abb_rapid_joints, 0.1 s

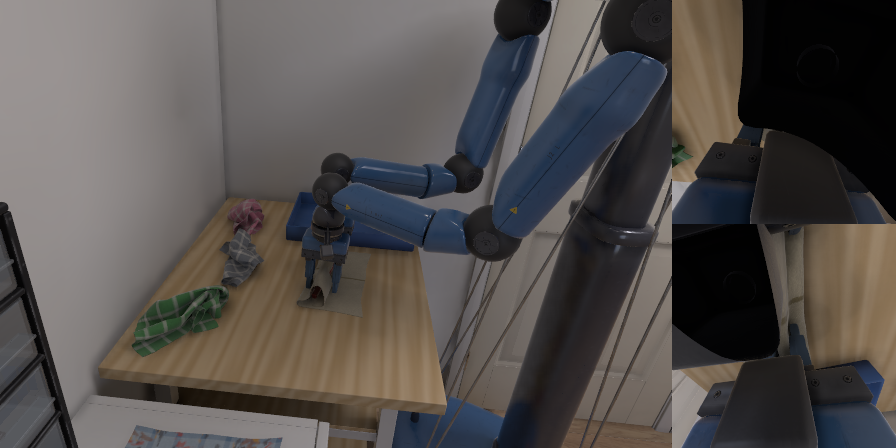R joints -14 5 95 0 -100 -65, 452 -119 30, 0 1 -100, 98 -18 0, 18. L joints -29 14 82 0 -95 -71, 471 -4 25, 2 -1 -100, -98 18 -2, 48. Torso joints 780. Base. Camera 480 828 583, -3 -90 -44, -100 0 6
T_ROB_R: MoveAbsJ [-14.2,4.5,95.3,0.4,-99.8,-65.5], vmax, fine, tool0;
T_ROB_R: g_MoveTo 18.3;
T_ROB_L: MoveAbsJ [-29.4,14.2,81.7,-0.3,-94.7,-70.8], vmax, fine, tool0;
T_ROB_L: g_MoveTo 48.3;
Set_torso [779.8];
Set_base [0.0,0.0,0.0];

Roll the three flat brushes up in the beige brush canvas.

T_ROB_R: MoveAbsJ [-14.2,4.7,95.1,0.5,-99.9,-65.6], vmax, fine, tool0;
T_ROB_R: g_MoveTo 15.4;
T_ROB_L: MoveAbsJ [-29.4,15.2,79.2,-0.4,-94.7,-70.9], vmax, fine, tool0;
T_ROB_L: g_MoveTo 45.4;
